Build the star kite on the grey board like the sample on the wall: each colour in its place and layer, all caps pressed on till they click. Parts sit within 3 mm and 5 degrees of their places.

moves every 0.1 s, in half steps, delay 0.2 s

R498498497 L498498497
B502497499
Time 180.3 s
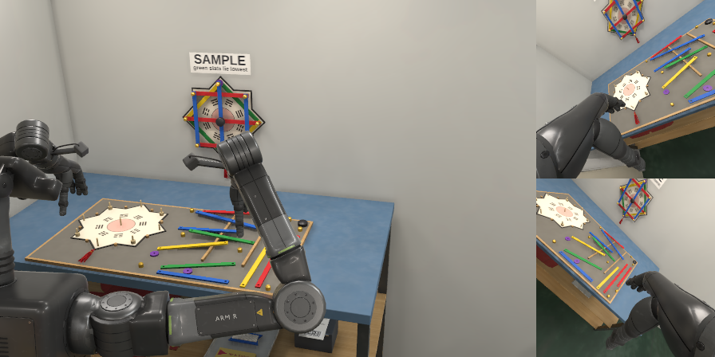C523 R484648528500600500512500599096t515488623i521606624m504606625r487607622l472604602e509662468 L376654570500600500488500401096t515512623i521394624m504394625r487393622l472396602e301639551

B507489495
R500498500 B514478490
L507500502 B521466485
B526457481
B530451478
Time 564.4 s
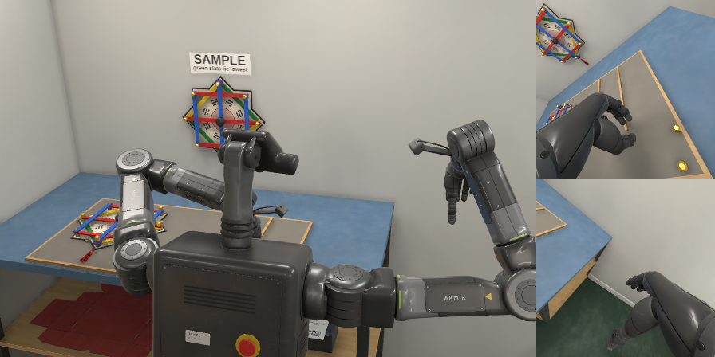C523 R600649535499600500529501596096t515488623i521606624m504606625r487607622l472604602e615662471 L491699577500600500489500401023t515472625i524435625m506434625r490460566l478461560e419641589

L559518469
L535528480
L516528491
L503520498
L499508498
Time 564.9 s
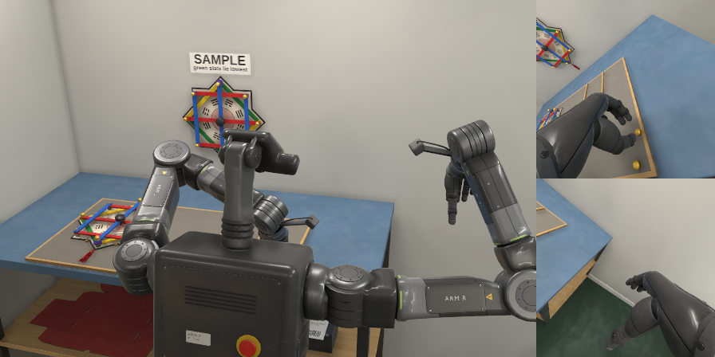C523 R600648535499600500529501596096t515488623i521606624m504606625r487607622l472604602e615662472 L504704570499600500488500401023t515472625i524435625m506434625r490460566l478461560e437639588

hold
hold
hold
hold
hold
L497498500
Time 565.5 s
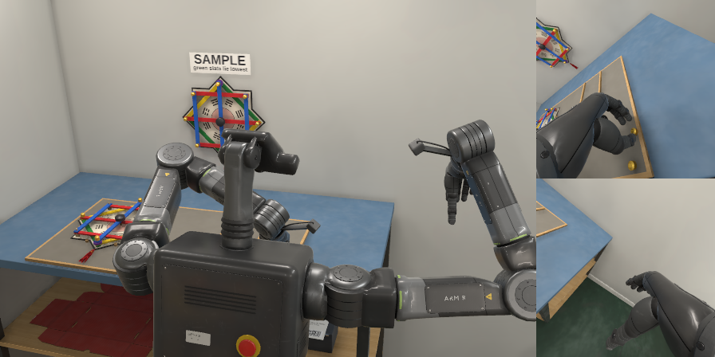C523 R600648535499600500529501596096t515488623i521606624m504606625r487607622l472604602e615662471 L504706570500600500488500401023t515472625i524435625m506434625r490460566l478461560e438640588

L494498499
hold
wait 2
L496506498
L495516496
L495522496
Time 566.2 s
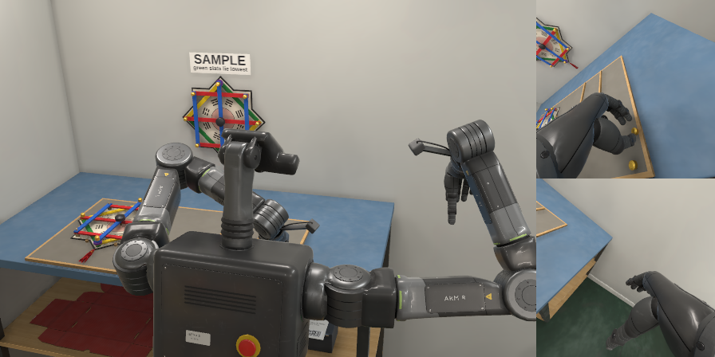C523 R600648535499600500529501596096t515488623i521606624m504606625r487607622l472604602e615662471 L504706570500600500488500401023t515472625i524435625m506434625r490460566l478461560e437640588

L496522498
L497516500
L499510498
L499504498
hold
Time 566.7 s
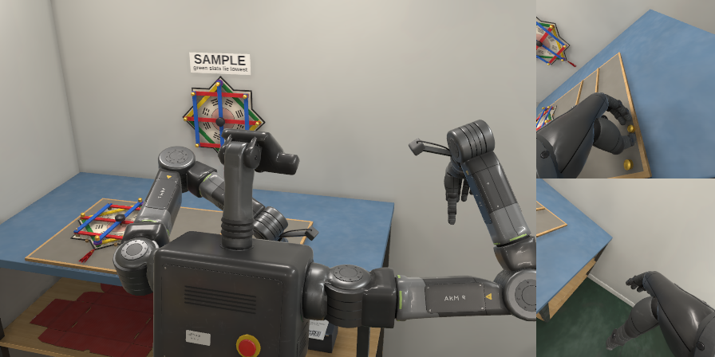C523 R600648535499600500529501596096t515488623i521606624m504606625r487607622l472604602e615662472 L503711570500600500488500401023t515472625i524435625m506434625r490460566l478461560e439643589

L497500500t500496500i500502500m500503500
Lt500494500i500504500m500505500
Lt500493499i500504500m500505500
Lt500492499i500504500m500505500
Lt500492499i500505500m500505500
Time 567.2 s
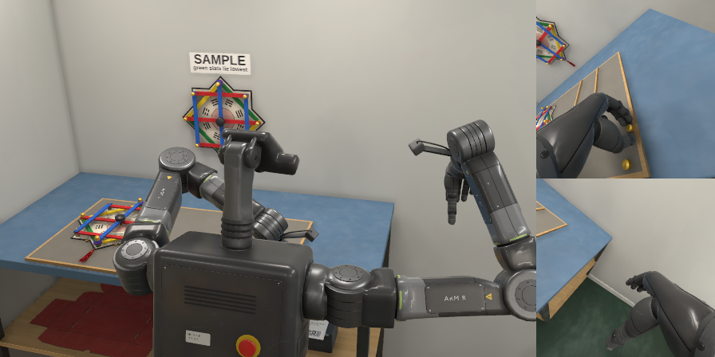C523 R600648535499600500529501596096t515488623i521606624m504606625r487607622l472604602e615662471 L504711569500600500488500401019t515471625i524437625m506437625r490460566l478461560e438643589

Lm500505500
Lt500493499i500505500m500505500
Li500505500m500505500
Lt500496499i500501500m500501500
Lt501492498i499502499m500502499r500499499l501500499
